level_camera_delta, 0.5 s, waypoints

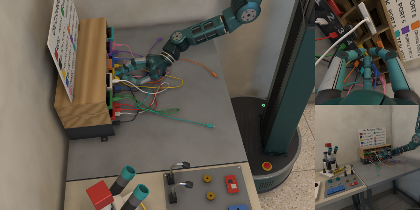R -181 942 909, -98 7 -19, -20 -50 84, 12, tips 0 -15 152, 12 7 152, -12 7 152. Base. Camera 1058, -5 78 62, 100 6 0

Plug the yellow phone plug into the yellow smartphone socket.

R500524500500500500501t500500500i500500500m500500500 B500500500
